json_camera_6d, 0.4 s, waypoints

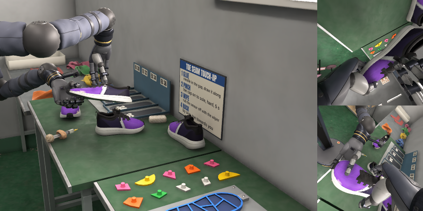R -209 -89 1297, 17 98 5, -46 4 89, 96, tips 15 -7 124, 21 104 124, 4 106 124, -12 101 122, -28 103 103. L -276 -43 1258, 62 -8 -78, -17 -99 -3, 21, tips 21 -29 123, 21 -67 125, 5 -62 125, -12 -61 120, -28 -62 109. Base. Camera 1504, 0 -94 -34
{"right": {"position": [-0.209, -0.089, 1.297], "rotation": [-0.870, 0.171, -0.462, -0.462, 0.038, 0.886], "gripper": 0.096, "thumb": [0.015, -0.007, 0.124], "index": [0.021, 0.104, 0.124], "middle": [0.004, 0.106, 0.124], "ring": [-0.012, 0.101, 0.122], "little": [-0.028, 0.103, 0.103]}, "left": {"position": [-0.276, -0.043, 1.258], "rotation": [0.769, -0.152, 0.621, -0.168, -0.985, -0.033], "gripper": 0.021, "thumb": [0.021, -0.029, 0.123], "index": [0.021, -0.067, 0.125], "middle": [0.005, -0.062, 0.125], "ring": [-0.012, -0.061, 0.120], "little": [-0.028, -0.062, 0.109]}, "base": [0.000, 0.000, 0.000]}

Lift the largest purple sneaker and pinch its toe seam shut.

{"right": {"position": [-0.209, -0.089, 1.297], "rotation": [-0.870, 0.171, -0.462, -0.463, 0.038, 0.886], "gripper": 0.092, "thumb": [0.015, -0.006, 0.124], "index": [0.021, 0.100, 0.126], "middle": [0.004, 0.100, 0.125], "ring": [-0.012, 0.101, 0.122], "little": [-0.028, 0.103, 0.102]}, "left": {"position": [-0.277, -0.044, 1.257], "rotation": [0.769, -0.157, 0.620, -0.173, -0.984, -0.035], "gripper": 0.006, "thumb": [0.014, -0.054, 0.114], "index": [0.020, -0.044, 0.117], "middle": [0.005, -0.055, 0.122], "ring": [-0.012, -0.058, 0.120], "little": [-0.028, -0.062, 0.109]}, "base": [0.000, 0.000, 0.000]}
